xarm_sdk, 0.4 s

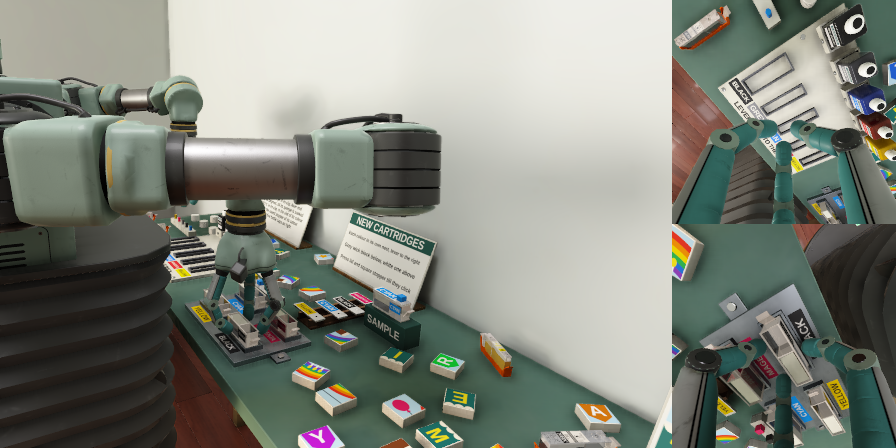R 334 -100 38, 0 0 -100, -50 87 0, 43, tips 0 -29 146, 26 15 146, -25 14 146. L 396 383 129, 0 0 -100, 100 -2 0, 17, tips 0 16 147, 14 -8 147, -14 -9 146. Base. Camera 42 -746 390, 56 79 -26, 82 -56 5
right.set_servo_cartesian([334.0, -99.8, 38.0, -179.7, 0.0, -150.3])
right.set_gripper_position(255)
right.move_thumb(0.0, -29.5, 146.3)
right.move_index(25.7, 14.7, 146.2)
right.move_middle(-25.2, 13.9, 146.0)
left.set_servo_cartesian([395.6, 383.1, 128.9, 179.9, 0.1, 89.1])
left.set_gripper_position(101)
left.move_thumb(0.0, 16.5, 146.7)
left.move_index(14.5, -8.3, 146.7)
left.move_middle(-13.9, -8.5, 146.4)
base.move(0.0, 0.0, 0.0)

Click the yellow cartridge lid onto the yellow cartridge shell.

right.set_servo_cartesian([345.8, -98.9, 65.0, -181.5, -2.2, -141.6])
right.set_gripper_position(210)
right.move_thumb(0.0, -25.5, 146.3)
right.move_index(21.7, 12.7, 146.2)
right.move_middle(-22.2, 12.9, 146.0)
left.set_servo_cartesian([395.6, 383.0, 128.9, 179.9, 0.0, 89.1])
left.set_gripper_position(102)
left.move_thumb(0.0, 16.2, 146.6)
left.move_index(14.2, -8.6, 146.4)
left.move_middle(-13.8, -8.6, 146.4)
